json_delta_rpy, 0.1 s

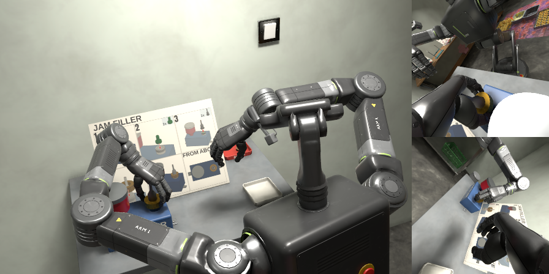R 441 -8 194, 28 -9 -96, 28 96 0, 32, tips 15 23 124, 21 71 126, 4 71 125, -13 71 122, -28 73 109. L 495 231 112, 1 0 -100, 73 68 0, 46, tips 15 -16 124, 24 -76 126, 6 -77 125, -10 -43 56, -22 -42 51. Base. Camera -510 521 955, 77 -37 -53, -47 -88 -7

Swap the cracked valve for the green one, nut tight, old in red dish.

{"left": {"position": {"x": 0.3, "y": 0.7, "z": -0.1}, "rotation": {"roll": 0.0, "pitch": 0.0, "yaw": 6.2}, "grip": 0.49, "thumb": {"thumb_x": -1.1, "thumb_y": 1.3, "thumb_z": 0.0}, "index": {"index_x": -0.9, "index_y": -1.0, "index_z": -0.1}, "middle": {"middle_x": 0.1, "middle_y": -1.1, "middle_z": 0.0}}}
